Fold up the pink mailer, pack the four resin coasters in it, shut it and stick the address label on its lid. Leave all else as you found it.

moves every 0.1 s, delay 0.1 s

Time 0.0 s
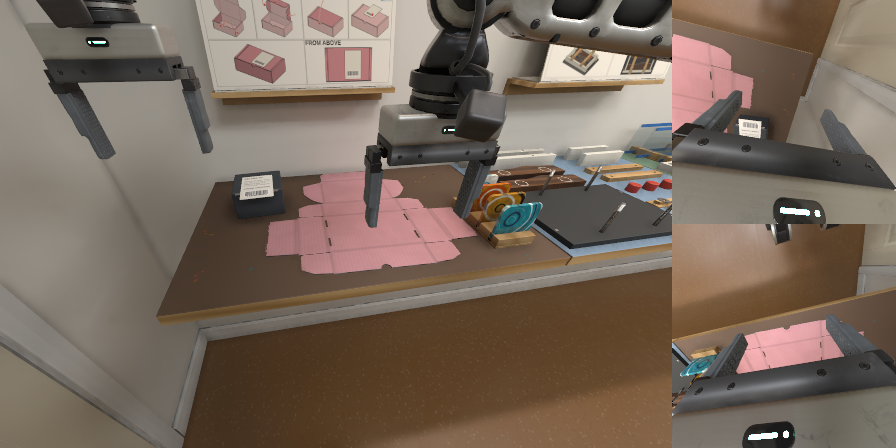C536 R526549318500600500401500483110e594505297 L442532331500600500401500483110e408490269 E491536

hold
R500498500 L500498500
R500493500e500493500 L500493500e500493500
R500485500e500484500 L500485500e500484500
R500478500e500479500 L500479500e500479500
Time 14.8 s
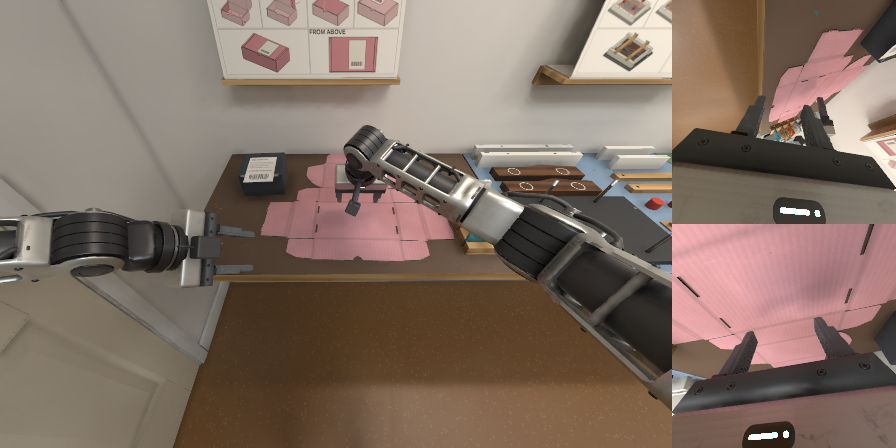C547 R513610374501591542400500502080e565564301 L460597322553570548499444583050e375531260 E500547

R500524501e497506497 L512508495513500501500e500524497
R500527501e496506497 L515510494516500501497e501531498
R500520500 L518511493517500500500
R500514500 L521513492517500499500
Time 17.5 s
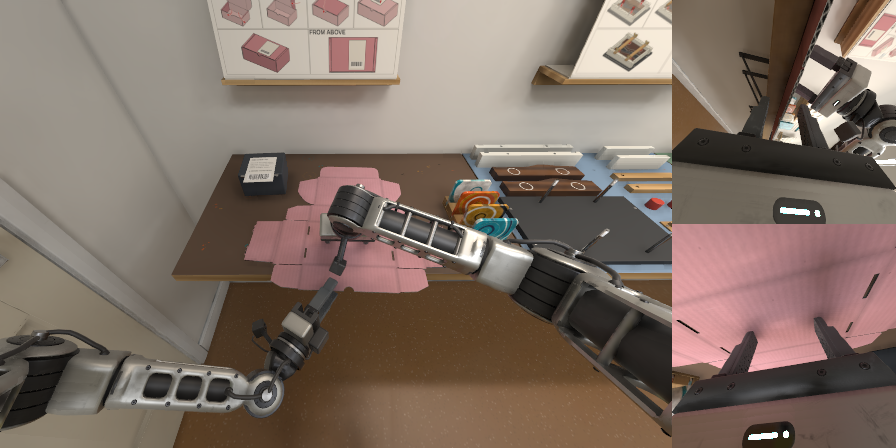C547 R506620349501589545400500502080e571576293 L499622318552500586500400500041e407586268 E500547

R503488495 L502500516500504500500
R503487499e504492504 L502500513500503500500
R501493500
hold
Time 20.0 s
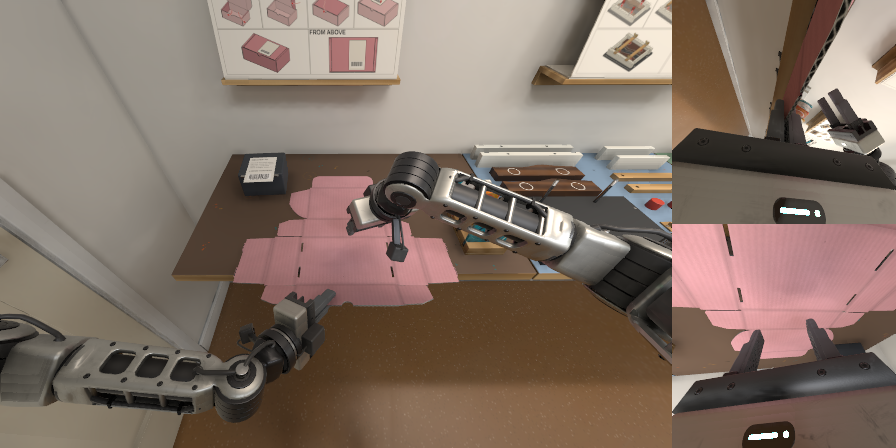C547 R516602343479589542408497460053e590567291 L498618311552540575499412547003e400579270 E500547

R518485486502477502500 L500495502466500500500e498464531
R518487484502477502494 L500496505467500500500e500459532
R518489484501478502500 L500497507468500500500e502456531
R518491484501478502500 L499498507469500500500
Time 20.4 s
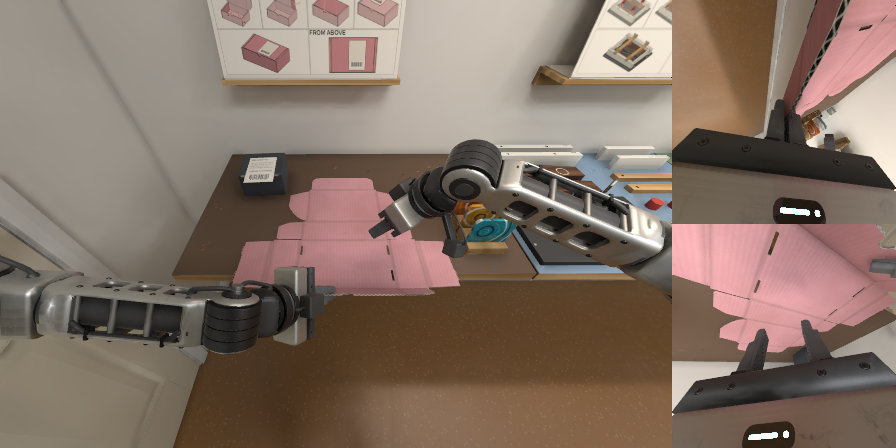C547 R524596337464586535427497432047e604561283 L498615312552570549499443582003e398565281 E500547

R517492484502479502493 L499498507469499500500
R516493483502480502500 L500498508470499500500
R516495483501480501500 L500499509472499500500e510486512
R518496482501480501493 L500500510470499501500e510509505
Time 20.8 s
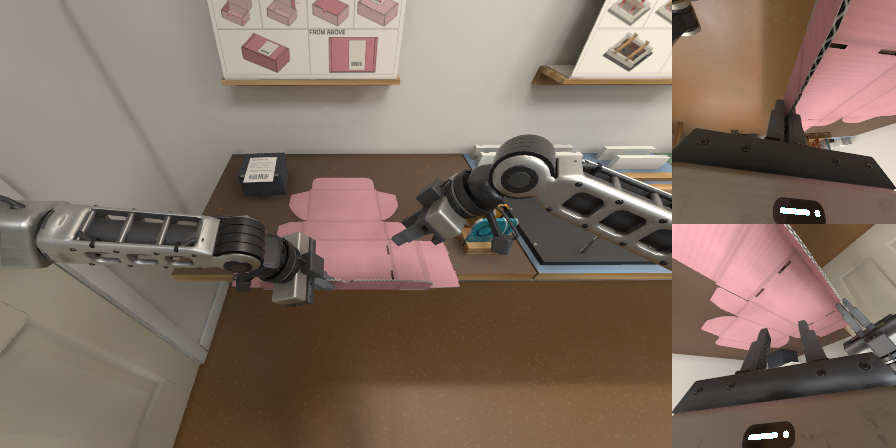C547 R531593330452585524451497413040e614556275 L497614315553583516499482598003e400549291 E500547

R520497478502477502500 L499502509464499501500e518521506
R522498474502475502494 L500503509461499500500
R523501473502476502500 L501503508462499500500
R522505473502480502493 L501503507466500500500
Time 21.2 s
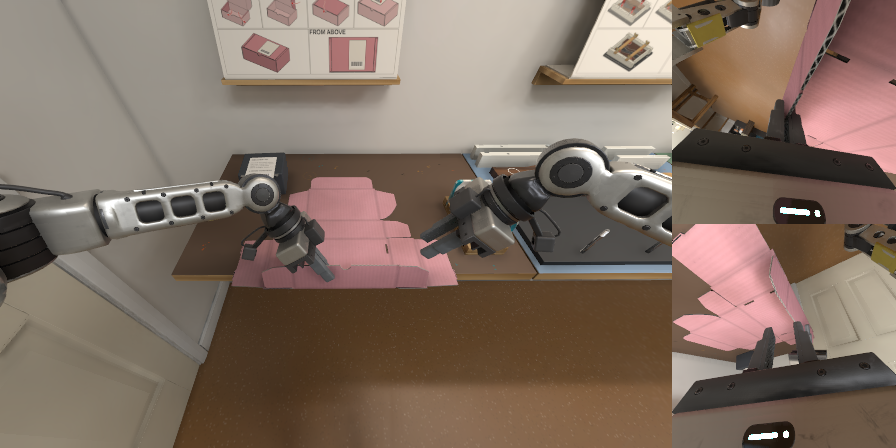C547 R540591320445583508483499401027e621552266 L497614320553580473499533594003e407555294 E500547

R520512474501486501500 L501504506473500500500
R515519477500491500493 L501503504482499500500
R508528484500496500500 L500502501495499500500
R501531491500499500495 L499500498509500500500
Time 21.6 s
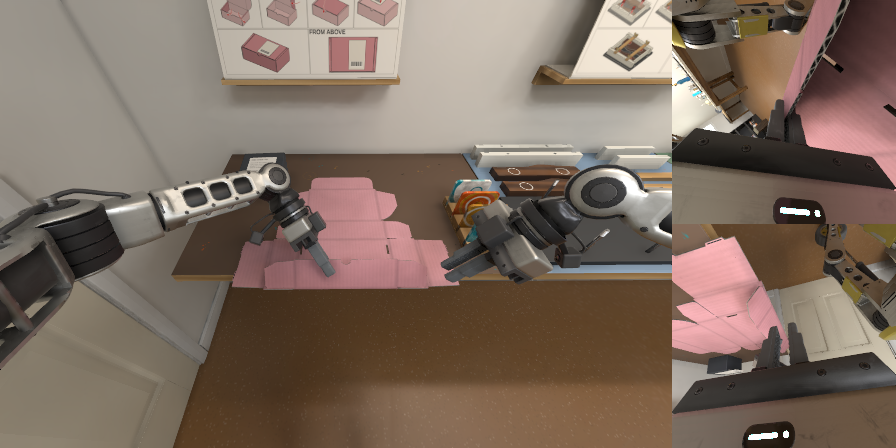C547 R548597310443582499502500400013e625548256 L498615322554566448499563578003e421560298 E500547

R497529497 L499498495523500501500
R494525501500500500494 L499496492532500501500e462482489
R494521502 L499497490534500501500e465481488
R495516503 L499498490533500500500e472485488
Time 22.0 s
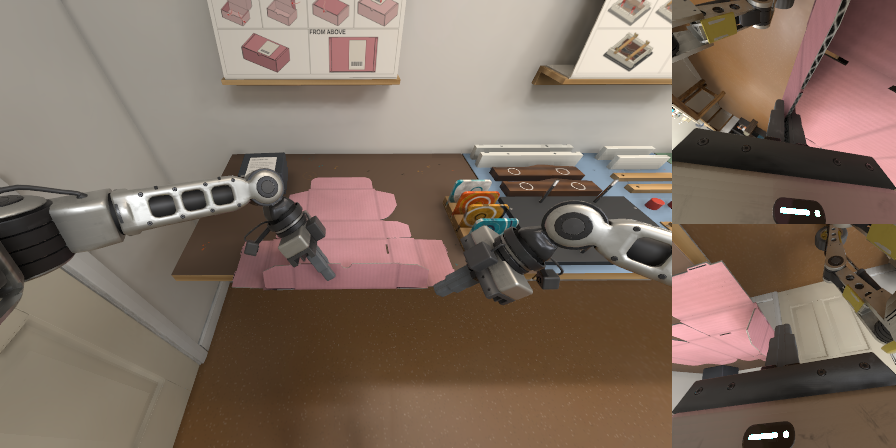C547 R546609309442582499502500400000e625552255 L497614319553581476498530595003e411556295 E500547

R496510502 L500499492524501500500e483491492
L501499495513501500500
hold
hold
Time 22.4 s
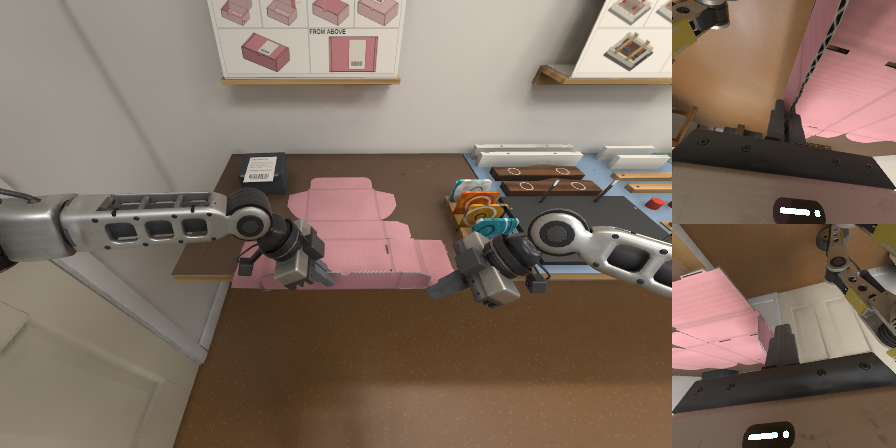C547 R545613309443582499502500400000e624554257 L497613316553585501498500600003e402551292 E500547

hold
R497502513500500500510
R494504524500500500518
R493503522
